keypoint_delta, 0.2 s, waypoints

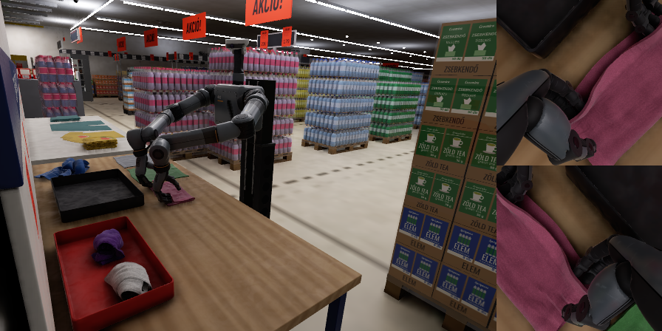R -424 489 1319, 55 71 43, -38 68 -63, 41, tips 17 18 124, 26 75 125, 6 75 125, -15 75 121. L -307 492 1172, 55 71 43, 70 -68 22, 40, tips 16 -18 124, 26 -75 125, 6 -75 125, -15 -76 121. Base. Camera 537, 1 29 96, 100 -4 0

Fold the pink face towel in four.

R501488501489521494475519478t500496500i500503500m500503500r500503500 L497488499491521491473519481t500504500i500496500m500496500r500496500 B500500500
